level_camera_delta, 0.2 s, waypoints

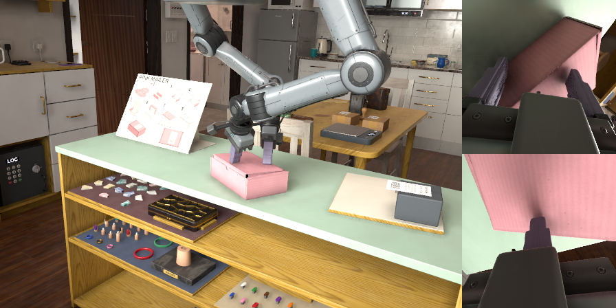R 28 412 1255, -9 89 44, 46 43 -78, 0. L 138 451 1315, -6 81 -58, -9 -58 -81, 86. Base. Camera 509, 1 30 95, 100 -4 0

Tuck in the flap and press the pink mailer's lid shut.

R500516500500500500500 L501497502501499500499 B500500500
